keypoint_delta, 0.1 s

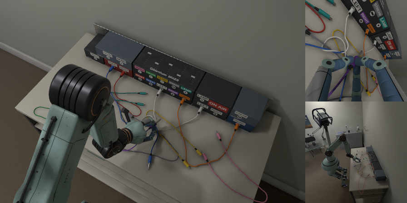R 12 970 469, 61 57 55, 80 -41 -45, 6, tips 0 -14 146, 5 2 143, -11 8 146. Base. Camera 1046, 1 86 52, 100 -2 0

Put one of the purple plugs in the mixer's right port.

R525501488528495475514500475t500507497i498499500m506492496 B500500500
